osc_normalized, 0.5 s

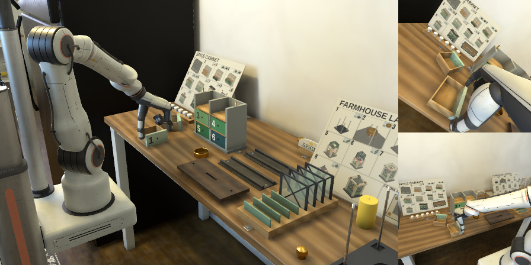R 433 232 59, 0 1 -100, 100 7 0, 78, tips 21 -1 177, 21 134 178, 9 62 105, -14 57 94, -30 56 84. Base. Camera -218 -1162 694, 48 78 -39, 85 -53 -2

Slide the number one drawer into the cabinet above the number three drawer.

[-0.001, 0.004, -0.082, 0.005, 0.014, 0.002, -0.14, 0.000, 0.000, 0.000, 0.000, 0.000, 0.000, 0.000, 0.000, 0.000, 0.000, 0.000, 0.000, 0.000, 0.000, 0.000, 0.000, 0.000, 0.000]
